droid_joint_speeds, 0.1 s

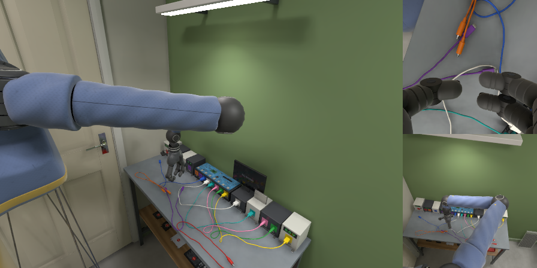R joints 81 37 -106 109 -72 -15 146, 654 -160 116, 1 0 -100, 96 27 1, 19, tips 0 -21 159, 15 20 160, -15 20 160. Torso joints 891. Base. Camera 37 -882 814, 69 60 -41, 66 -75 1

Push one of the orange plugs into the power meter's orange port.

[-0.02, -0.02, 0.04, 0.21, -0.10, -0.10, 1.13, 0.87, 0.000, 0.000, 0.000, 0.000, 0.000, 0.000, 0.000, 0.000, 0.000, -0.005, 0.000, 0.000, 0.00]
